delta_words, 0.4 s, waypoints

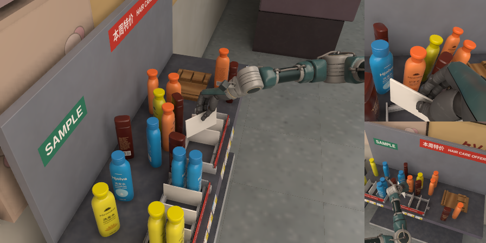R 79 764 911, -32 92 -24, -66 -4 75, 0, tips 16 40 124, 22 55 125, 4 53 125, -12 51 121, -28 52 110. Base. Camera 975, 1 65 76, 100 -1 0

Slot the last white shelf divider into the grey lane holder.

R left 1 down 43 away 10 tipaway 1 cw 33 tipright 1t500516494i499490496m500496498r500497499l500500500 B500500500
